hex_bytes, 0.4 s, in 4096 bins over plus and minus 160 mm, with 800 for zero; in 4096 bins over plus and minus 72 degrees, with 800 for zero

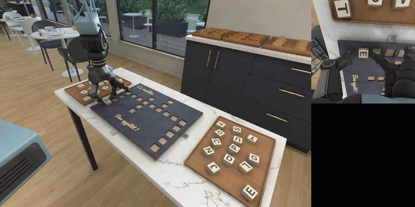R -242 437 650, 1 100 0, 66 -1 75, 37, tips 0 -32 176, 30 116 164, 0 28 178, -30 117 163. Camera 485, 1 58 81, 100 -1 0

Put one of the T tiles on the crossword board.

9B77326D47FB8057B0C428008008008008057F480082580B80080D802
